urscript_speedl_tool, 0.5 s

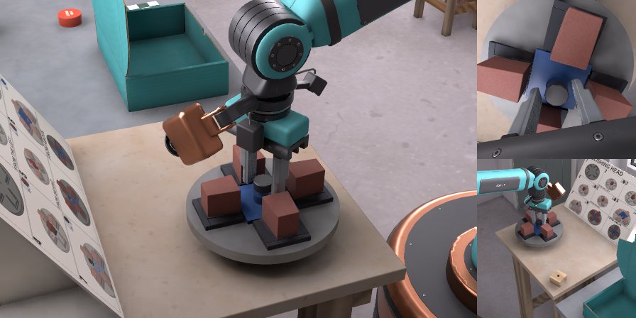R 42 640 837, 0 100 0, 76 0 -64, 41. Camera 725, 1 58 81, 100 -1 0

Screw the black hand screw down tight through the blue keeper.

speedl(in_tool([-0.001, 0.000, 0.000, 0.00, 0.00, -1.61]), a=5)
rq_move(159)
